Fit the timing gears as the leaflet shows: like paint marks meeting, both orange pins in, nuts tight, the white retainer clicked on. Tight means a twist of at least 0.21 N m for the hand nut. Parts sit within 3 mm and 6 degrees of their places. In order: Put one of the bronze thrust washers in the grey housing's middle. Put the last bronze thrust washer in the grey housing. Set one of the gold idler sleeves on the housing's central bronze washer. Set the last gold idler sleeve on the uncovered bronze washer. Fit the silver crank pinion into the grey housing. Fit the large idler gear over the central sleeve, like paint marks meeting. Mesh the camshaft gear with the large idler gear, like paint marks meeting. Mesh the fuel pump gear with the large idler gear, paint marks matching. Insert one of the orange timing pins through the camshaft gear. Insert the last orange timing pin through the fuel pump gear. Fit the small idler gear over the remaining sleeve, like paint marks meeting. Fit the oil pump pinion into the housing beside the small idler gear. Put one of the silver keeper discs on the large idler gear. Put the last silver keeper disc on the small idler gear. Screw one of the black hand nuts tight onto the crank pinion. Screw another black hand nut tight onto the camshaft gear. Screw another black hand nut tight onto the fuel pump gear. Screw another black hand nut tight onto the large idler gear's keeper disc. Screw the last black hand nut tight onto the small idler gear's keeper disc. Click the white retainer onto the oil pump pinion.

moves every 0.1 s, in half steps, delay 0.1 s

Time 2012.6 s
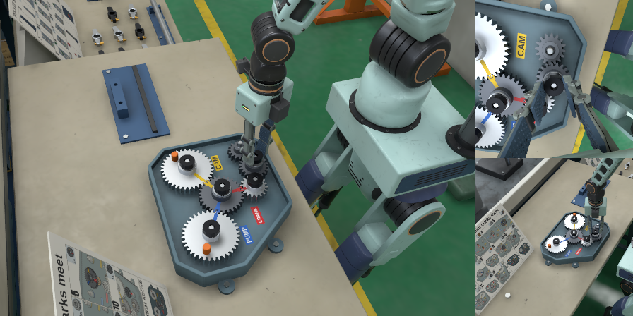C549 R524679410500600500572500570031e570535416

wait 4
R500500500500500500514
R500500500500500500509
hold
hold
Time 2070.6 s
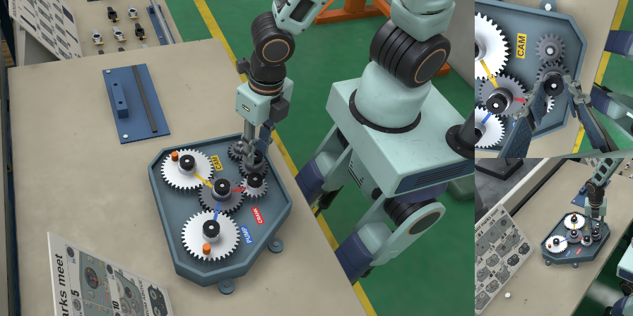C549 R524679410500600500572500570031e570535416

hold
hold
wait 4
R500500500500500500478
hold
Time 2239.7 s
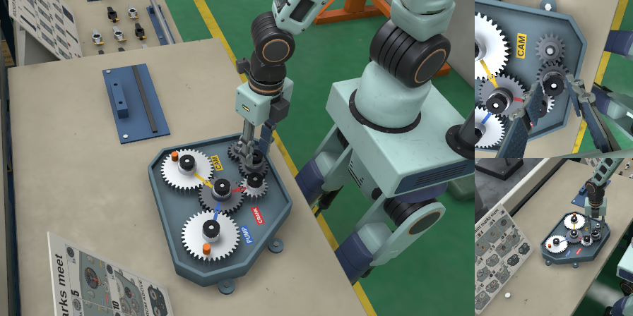C549 R524679410500600500572500570039e570535416

hold
hold
hold
hold
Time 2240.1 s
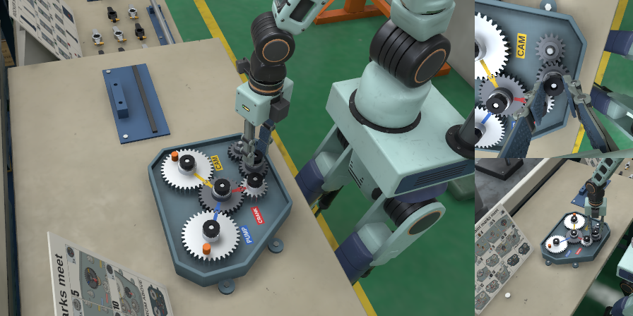C549 R524679410500600500572500570031e570535416

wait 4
R500500500500500500514
R500500500500500500509
hold
hold
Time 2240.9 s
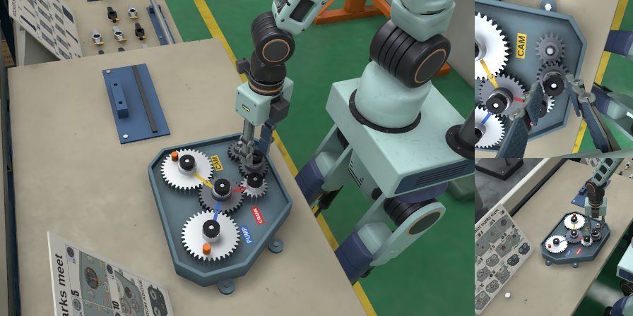C549 R524679410500600500572500570040e570535416

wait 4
R500500500500500500478
hold
hold
hold
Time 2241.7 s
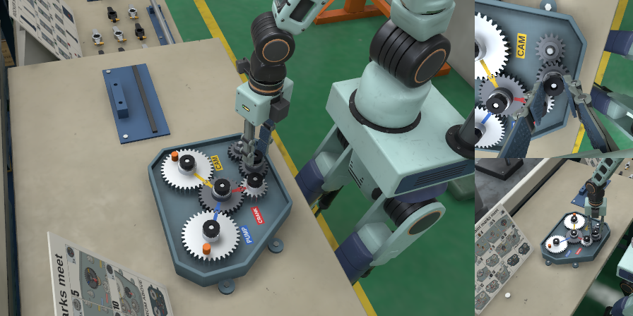C549 R524679410500600500572500570032e570535417

hold
hold
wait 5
R500500500500500500514
R500500500500500500509
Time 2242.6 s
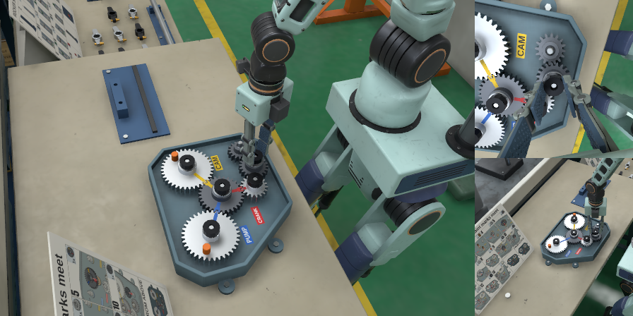C549 R524679410500600500572500570031e570535416

hold
hold
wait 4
R500500500500500500478
hold
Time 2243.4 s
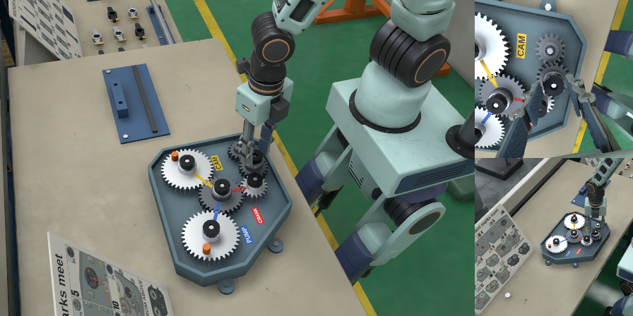C549 R524679410500600500572500570041e570535416

hold
hold
hold
hold
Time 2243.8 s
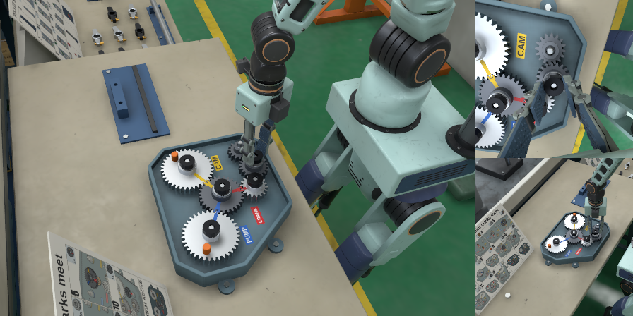C549 R524679410500600500572500570032e570535416

hold
hold
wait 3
R500500500500500500514
R500500500500500500509
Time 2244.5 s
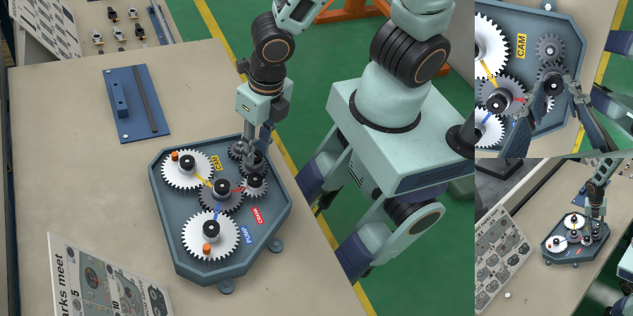C549 R524679410500600500572500570032e570535416

hold
hold
hold
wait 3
R500500500500500500478
